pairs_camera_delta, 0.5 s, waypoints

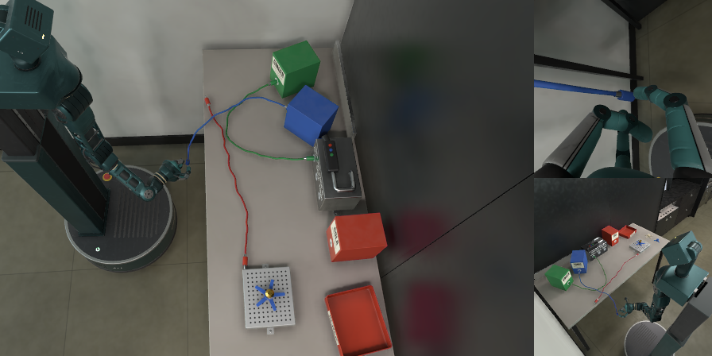R -364 -67 1952, 41 -33 85, -47 72 51, 39, tips 0 29 106, 23 14 152, -24 14 152. Base. Camera 2377, 7 -42 -91

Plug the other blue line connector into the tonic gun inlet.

position x=+12 y=-13 z=+10 rotation rx=-0.1 ry=+0.0 rz=-0.1 grip=-1 thumb thumb_x=+0 thumb_y=+1 thumb_z=+0 index index_x=+1 index_y=+0 index_z=-1 middle middle_x=+0 middle_y=+0 middle_z=+0 | base forward=+0 left=+0 turn_left=+0.0
